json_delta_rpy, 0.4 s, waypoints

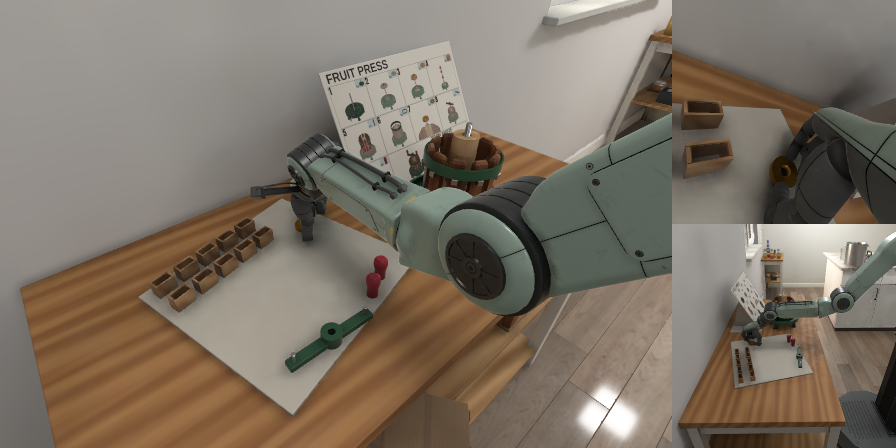R 768 -128 5, 1 -1 -100, 83 -56 2, 19, tips 22 29 128, 23 83 130, 8 52 82, -13 49 73. Base. Camera 231 245 518, 60 -51 -61, -66 -75 -1

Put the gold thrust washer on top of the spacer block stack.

{"arm": {"position": {"x": -1.3, "y": -1.0, "z": 8.5}, "rotation": {"roll": -0.1, "pitch": 0.1, "yaw": 0.0}, "grip": 0.04, "thumb": {"thumb_x": 1.2, "thumb_y": 13.7, "thumb_z": -4.5}, "index": {"index_x": 2.2, "index_y": -14.0, "index_z": -5.3}, "middle": {"middle_x": 0.0, "middle_y": 0.2, "middle_z": -5.9}, "ring": {"ring_x": 0.0, "ring_y": 1.2, "ring_z": -4.4}}, "base": {"forward": -0.1, "left": 0.0, "turn_left": 0.0}}
